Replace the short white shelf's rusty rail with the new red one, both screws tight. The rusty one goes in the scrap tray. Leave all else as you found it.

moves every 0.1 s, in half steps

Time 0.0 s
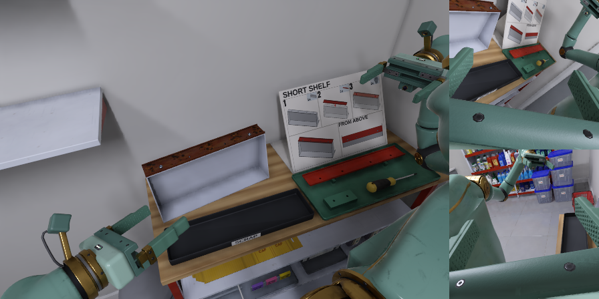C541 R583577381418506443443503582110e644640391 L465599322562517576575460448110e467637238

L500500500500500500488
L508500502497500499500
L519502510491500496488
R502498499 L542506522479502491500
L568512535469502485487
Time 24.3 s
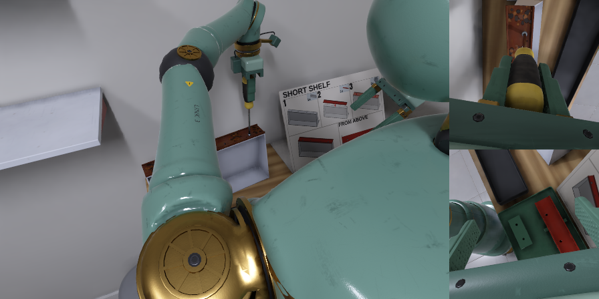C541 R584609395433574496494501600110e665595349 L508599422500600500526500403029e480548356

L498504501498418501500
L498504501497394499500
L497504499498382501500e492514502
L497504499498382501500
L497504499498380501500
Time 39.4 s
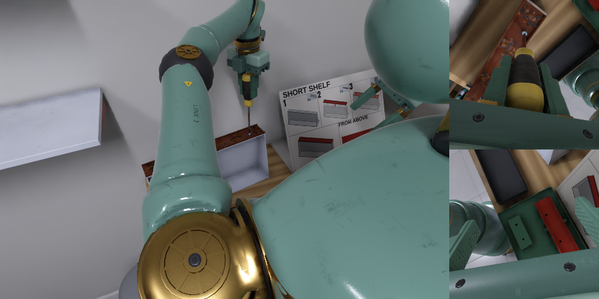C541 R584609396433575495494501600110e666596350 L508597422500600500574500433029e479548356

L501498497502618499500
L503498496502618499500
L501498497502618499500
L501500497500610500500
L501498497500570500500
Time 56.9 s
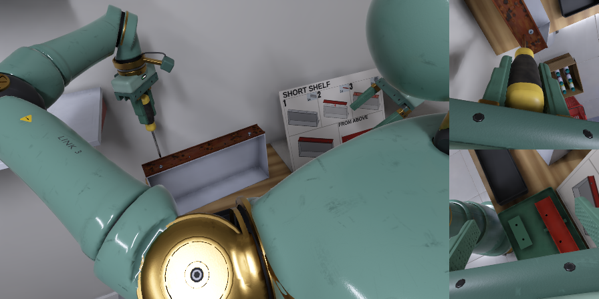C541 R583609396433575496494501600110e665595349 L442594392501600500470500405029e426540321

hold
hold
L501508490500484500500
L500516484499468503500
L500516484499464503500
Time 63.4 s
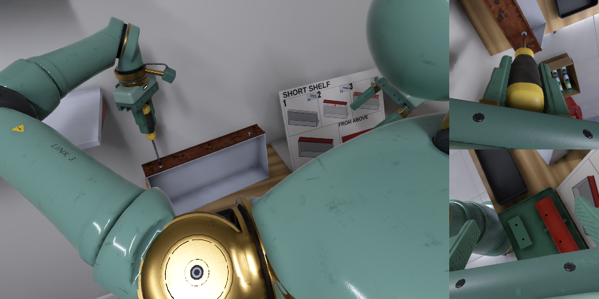C541 R584609396433575496494501600110e665595349 L442598388500600500472500404029e423543319

hold
hold
L501508497
L501514497500492500500
L502510499500452500500
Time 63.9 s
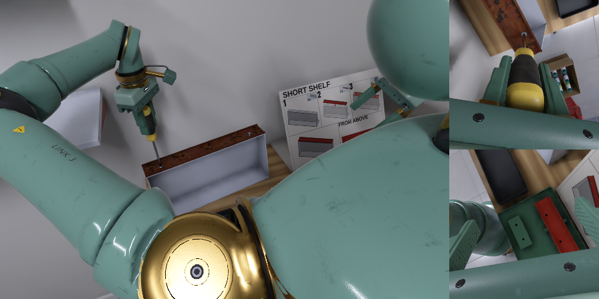C541 R584609396433575496494501600110e665595349 L442600388500600500474500403029e423544319

L500506500500408500500
L498506501499386498500
L498506501499380498500
L498506501500380500500
L497506499500380500500
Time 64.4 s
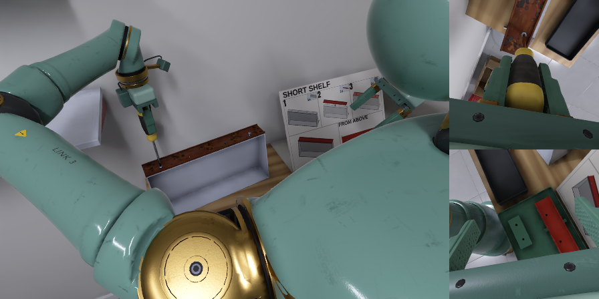C541 R584609396433575496494501600110e665595349 L442600388499600500565500424029e423546320

L497506499502380499500
L496506497499380498500
L496506497499380498500
L496506497499380498500
L498506497500382500500
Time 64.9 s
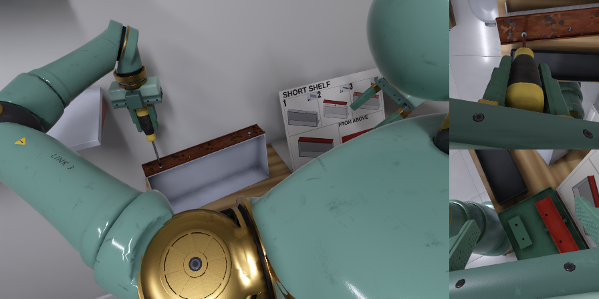C541 R584609396433574496494501600110e665595349 L441599388500600500597500524029e422549319

L498506497498380501500
L499506498497380499500
L498506497499380498500
L500506496499380498500
L500506496499380498500
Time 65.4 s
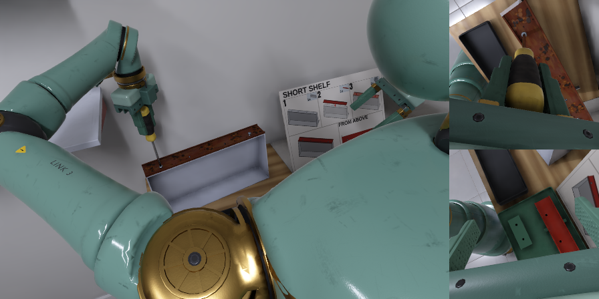C541 R584609396433574496494501600110e665595349 L441599388499600500523500597029e421553319

L501506497499380498500
L501506497499380498500
L501506497499380498500
L501506497499380498500
L502506499499380498500
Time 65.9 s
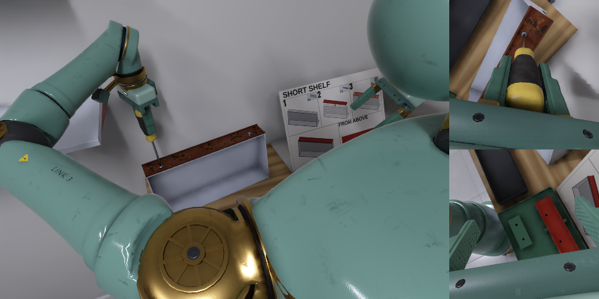C541 R584609396433574496494501600110e665595349 L441599387499600500424499565029e421557320

L502504499499388498500
L502496499499430498500
L499490498499482498500
L499488498499544498500
L499494498502592499500
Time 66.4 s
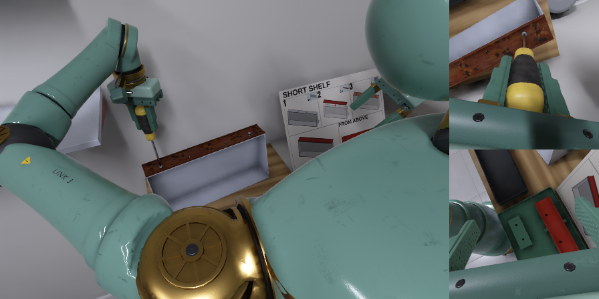C541 R583609396433575495494501600110e665595349 L441598387500600499403500524029e421558320

L500498500503612501500
L498498501501616502500
L498498501501618502500
L500498500500618500500
L500498500500618500500
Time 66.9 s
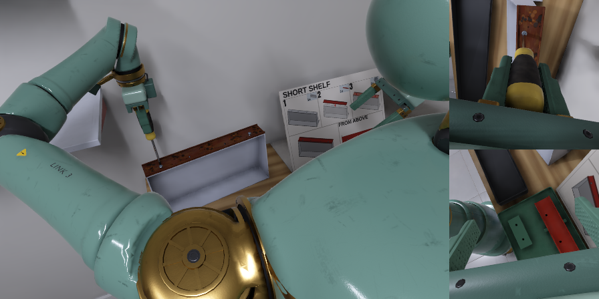C541 R584609396433575496494501600110e665595349 L441598388500600500482500598029e421553319

L498498501500618500500
L500498500500618500500
L501498502503618501500
L503500501502618499500
L500498500500618500500
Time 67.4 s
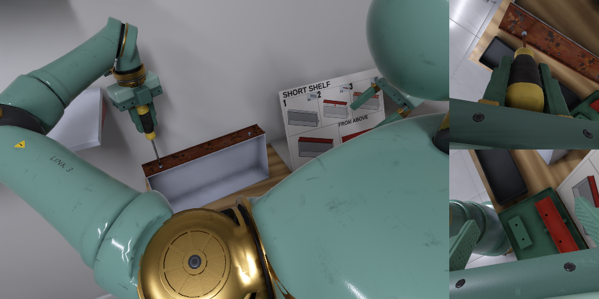C541 R584609396433575496494501600110e665595349 L441598388500600500580500560029e422550319

L501498502500618500500
L503498501500618500500
L502498499500618500500
L503498498502618499500
L502498499502618499500
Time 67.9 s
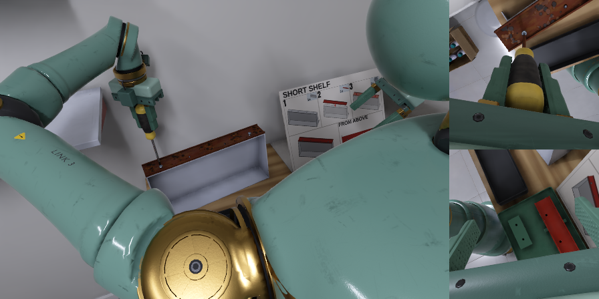C541 R584609396433575496494501600110e665595349 L442598388500600500590500457029e423546319

L502500499500618500500
L502498499500618500500
L503498496500618500500
L501498497500618500500
L501498497500610500500
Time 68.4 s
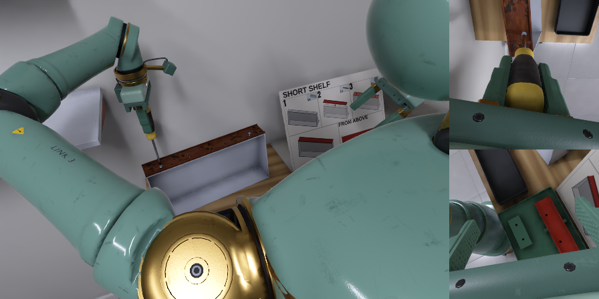C541 R584609396433575496494501600110e665595349 L442598388500600500514500401029e423544319

L501500497500570500500
L501500497500526500500
hold
hold
L500506500
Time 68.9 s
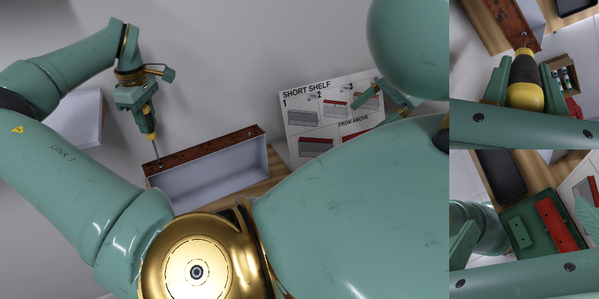C541 R584609396433575496494501600110e665595349 L442598388500600500472500404029e423543319

L500512500500492500500
L500510500500452500500
L500506500500408500500
L498506501500386500500
L497506502499380498500
